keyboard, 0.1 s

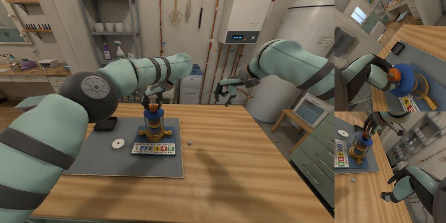R 209 251 411, 0 100 0, -55 -1 83, 17, tips 12 19 104, 13 59 105, 5 37 62. L -60 299 445, -1 100 -1, 100 1 -8, 29, tips 12 -19 104, 18 -61 105, 3 -59 105. Base. Head 1 28. Camera 490, 0 59 81, 100 0 0

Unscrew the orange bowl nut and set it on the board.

L> e4 thumb 0 2 0 index 0 -2 0 middle 0 -2 0
